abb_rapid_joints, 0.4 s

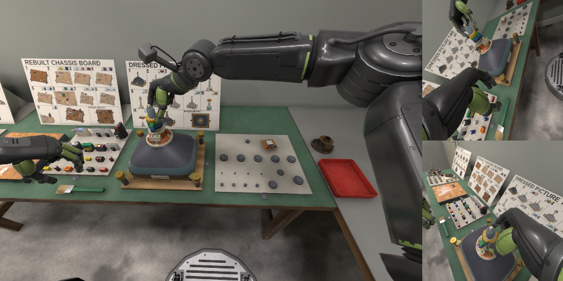R joints 112 7 -105 83 110 -35 49, 468 187 237, -28 41 -87, 82 58 1, 21, tips 12 21 124, 15 70 125, 7 45 63, -10 43 56, -22 42 51. L joints 93 109 -82 123 114 -68 -33, 305 390 169, 1 1 -100, -70 71 0, 41, tips 15 -19 124, 24 -75 125, 7 -75 125, -10 -40 66, -22 -40 59. Torso joints 306. Base. Head 2 47. Camera 101 5 526, 68 2 -73, 3 -100 0
T_ROB_R: MoveAbsJ [112.5,6.7,-104.7,82.8,110.1,-35.2,48.7], vmax, fine, tool0;
T_ROB_R: g_MoveTo 21.3;
T_ROB_R: Set_thumb [11.8,21.0,123.8];
T_ROB_R: Set_index [14.9,69.8,125.4];
T_ROB_R: Set_middle [6.5,44.9,62.6];
T_ROB_R: Set_ring [-9.9,43.1,55.7];
T_ROB_R: Set_little [-21.8,41.7,50.5];
T_ROB_L: MoveAbsJ [93.5,108.8,-82.2,123.4,113.9,-67.8,-32.9], vmax, fine, tool0;
T_ROB_L: g_MoveTo 41.0;
T_ROB_L: Set_thumb [14.8,-19.1,124.3];
T_ROB_L: Set_index [23.6,-75.0,125.3];
T_ROB_L: Set_middle [6.7,-75.1,125.1];
T_ROB_L: Set_ring [-9.9,-39.9,65.7];
T_ROB_L: Set_little [-21.6,-39.6,59.2];
Set_torso [305.9];
Set_base [0.0,0.0,0.0];
Set_head [1.8,47.0];

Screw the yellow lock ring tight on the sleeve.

T_ROB_R: MoveAbsJ [112.8,6.6,-105.0,83.0,109.8,-35.0,49.5], vmax, fine, tool0;
T_ROB_R: g_MoveTo 32.6;
T_ROB_R: Set_thumb [13.8,13.0,123.8];
T_ROB_R: Set_index [15.0,78.8,125.5];
T_ROB_R: Set_middle [6.5,43.9,68.6];
T_ROB_R: Set_ring [-9.9,42.1,57.7];
T_ROB_R: Set_little [-20.8,38.7,53.5];
T_ROB_L: Set_thumb [14.8,-18.9,124.3];
T_ROB_L: Set_index [23.5,-75.1,125.2];
T_ROB_L: Set_middle [6.7,-75.2,125.1];
T_ROB_L: Set_ring [-10.0,-39.9,65.7];
T_ROB_L: Set_little [-21.6,-39.7,59.0];
Set_base [0.1,0.0,0.0];
